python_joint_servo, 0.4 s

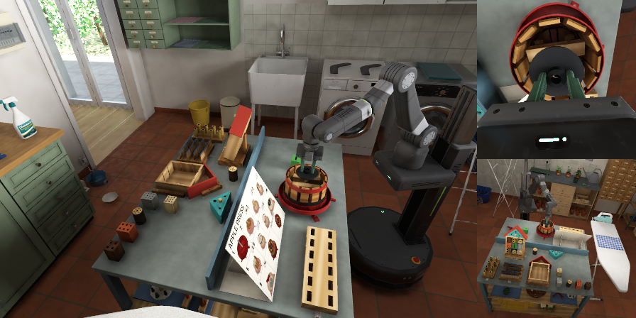R joints -20 46 62 1 71 132, 652 147 194, 1 1 -100, -92 39 0, 35. Torso joints 467. Base. Camera 1013 1095 979, -4 -81 -59, -100 8 -4
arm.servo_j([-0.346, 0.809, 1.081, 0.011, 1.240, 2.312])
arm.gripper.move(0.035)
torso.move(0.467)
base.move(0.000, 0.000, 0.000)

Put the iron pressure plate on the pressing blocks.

arm.servo_j([-0.346, 0.839, 1.108, 0.010, 1.183, 2.311])
arm.gripper.move(0.000)
